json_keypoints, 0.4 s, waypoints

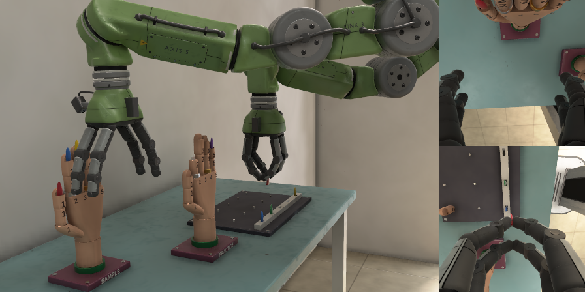R 349 61 941, 1 -1 -100, -100 -8 -1, 0, tips 19 -6 147, 18 7 147, -18 6 145, -18 -5 146. L 423 448 1007, 0 0 -100, 0 -100 0, 126, tips 18 74 147, 18 -74 147, -18 -74 147, -18 74 147. Base. Camera -144 1014 1185, 53 -83 -16, -84 -54 -3
{"right": {"points": [348.0, 62.5, 1060.7, 358.7, 62.0, 940.8, 338.8, 60.5, 940.7], "thumb": [18.7, -5.9, 146.8], "index": [18.4, 7.3, 146.8], "middle": [-18.4, 6.3, 145.5], "ring": [-18.4, -5.0, 145.6]}, "left": {"points": [423.9, 448.9, 1127.3, 423.4, 375.4, 1007.5, 423.4, 521.5, 1007.0], "thumb": [18.4, 74.0, 146.6], "index": [18.4, -74.1, 146.5], "middle": [-18.4, -74.1, 146.5], "ring": [-18.4, 74.1, 146.5]}, "base": [0.0, 0.0, 0.000]}

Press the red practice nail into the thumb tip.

{"right": {"points": [334.7, 200.2, 1118.0, 345.2, 200.6, 998.1, 325.0, 199.1, 998.0], "thumb": [18.8, 4.0, 142.3], "index": [18.4, -7.0, 140.6], "middle": [-18.4, -5.2, 140.3], "ring": [-18.4, 6.0, 140.5]}, "left": {"points": [423.9, 449.2, 1127.2, 423.5, 375.6, 1007.5, 423.4, 521.7, 1006.9]}, "base": [-0.1, 0.1, 0.000]}
